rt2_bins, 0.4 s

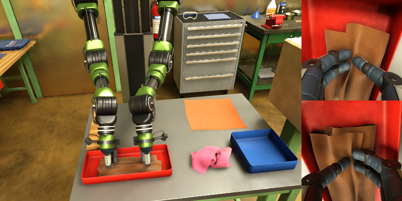R 751 -34 885, -2 0 -100, -100 -3 2, 4, tips 0 -11 144, 12 10 146, -12 10 146. L 746 105 884, -3 0 -100, 99 15 -2, 3, tips 0 10 144, 12 -10 146, -12 -10 146. Base. Camera 1353 162 1560, -84 -4 -54, -3 100 -4

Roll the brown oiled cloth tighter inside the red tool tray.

0 128 128 128 128 128 128 245 128 128 129 128 128 128 128 129 129 128 128 128 128 128 128 244 128 128 128 128 128 128 128 128 128 128 128 128
